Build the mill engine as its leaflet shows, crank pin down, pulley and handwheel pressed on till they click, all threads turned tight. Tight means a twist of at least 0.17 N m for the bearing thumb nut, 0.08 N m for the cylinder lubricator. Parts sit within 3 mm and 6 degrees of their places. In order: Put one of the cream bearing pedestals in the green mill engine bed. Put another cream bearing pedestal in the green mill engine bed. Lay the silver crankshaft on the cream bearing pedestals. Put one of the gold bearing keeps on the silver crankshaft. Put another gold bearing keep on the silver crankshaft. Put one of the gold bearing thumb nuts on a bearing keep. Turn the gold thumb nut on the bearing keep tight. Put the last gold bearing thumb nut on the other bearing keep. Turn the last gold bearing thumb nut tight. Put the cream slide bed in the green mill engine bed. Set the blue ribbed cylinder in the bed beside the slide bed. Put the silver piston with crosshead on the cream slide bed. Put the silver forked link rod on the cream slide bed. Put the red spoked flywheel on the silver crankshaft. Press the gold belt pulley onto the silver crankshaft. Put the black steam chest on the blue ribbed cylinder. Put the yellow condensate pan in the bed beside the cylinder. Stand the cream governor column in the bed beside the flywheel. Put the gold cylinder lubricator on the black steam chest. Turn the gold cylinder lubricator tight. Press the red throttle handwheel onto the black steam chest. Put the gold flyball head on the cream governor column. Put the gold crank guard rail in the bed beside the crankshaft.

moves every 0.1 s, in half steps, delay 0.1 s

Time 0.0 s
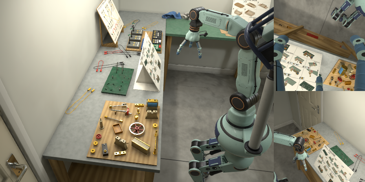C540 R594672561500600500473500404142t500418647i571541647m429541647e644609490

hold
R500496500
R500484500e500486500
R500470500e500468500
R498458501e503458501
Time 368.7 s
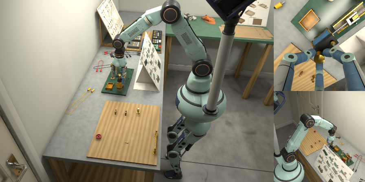C540 R479710540499600500598501517021t500482647i516509646m484509646e549595529

Ri502501500m498501500
Rt500498500i502501500
Rm499501501
R500500500500486500500
R500500500500464500500t500499500i501501501
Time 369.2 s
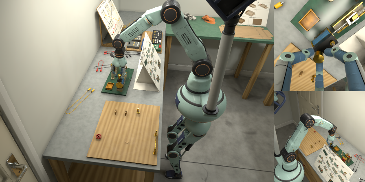C540 R479710540499600500598501519028t500478647i519511646m481511646e549595529

R500500500502438499500m499500500
R500500500502414499500
R500500500500400500500
R500500500500396500500
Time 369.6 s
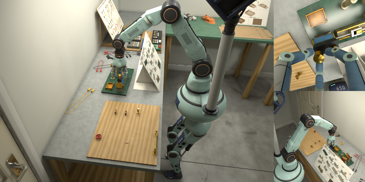C540 R479710540500600500581500559030t500477647i520512647m480511647e549595529

R500500500500394500500
R500500500500394500500
R500500500502396499500
R500500500502396499500
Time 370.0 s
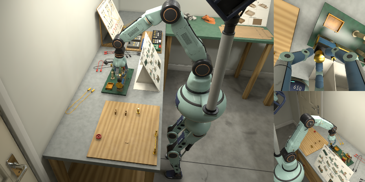C540 R479710540500600500505500600030t500477647i520512647m480511647e549595529

R500500500500394500500
R498500501500396500500
R500500500500394500500
R500500500502394499500
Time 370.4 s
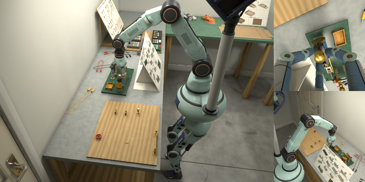C540 R479710540500600500439500580030t500477647i520512647m480511647e549595529

R500500500502396499500
R500500500500396500500
R500500500500396500500
R500500500502394499500
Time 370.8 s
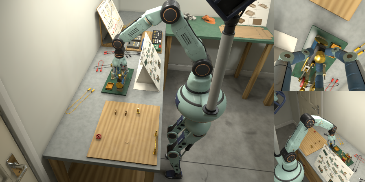C540 R479710540500600500400500502030t500477647i520512647m480511647e549595529

R500500500502394499500
R500500500500396500500
R500500500500394500500
R500500500502394499500
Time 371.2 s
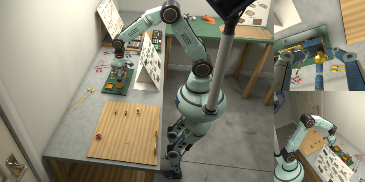C540 R479710540500600500422500437030t500477647i520512647m480511647e549595529

R500500500502396499500
R500500500500396500500
R500500500500394500500
R500500500502394499500
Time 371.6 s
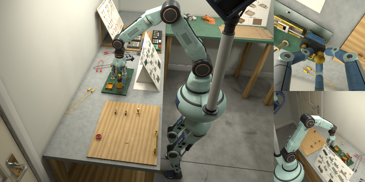C540 R479710540500600500501500400030t500477647i520512647m480511647e549595529

R500500500502394499500
R499500498500394500500
R500500500500406500500
R500500500500424500500
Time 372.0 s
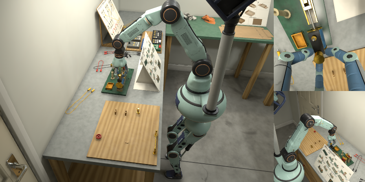C540 R479710540500600500565500424030t500477647i520512647m480511647e549595529

R500500500500452500500
R500498500500480500500
hold
R500500500
